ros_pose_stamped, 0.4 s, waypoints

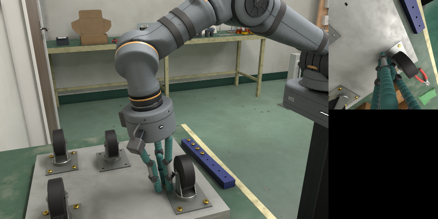R 606 124 827, -16 -2 -99, -97 -17 16, 14. Base. Camera 754 652 1215, -26 -90 -36, -96 29 -2
pose: {position: {x: 0.6058, y: 0.1245, z: 0.8267}, orientation: {x: 0.764, y: -0.640, z: -0.052, w: 0.060}}
gripper: {position: 0.0143}
base: {forward: 0.0000, left: 0.0000, turn_left: 0.000}

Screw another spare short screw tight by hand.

pose: {position: {x: 0.6047, y: 0.1174, z: 0.8266}, orientation: {x: 0.473, y: -0.877, z: -0.070, w: 0.038}}
gripper: {position: 0.0005}
base: {forward: 0.0000, left: -0.0001, turn_left: 0.000}
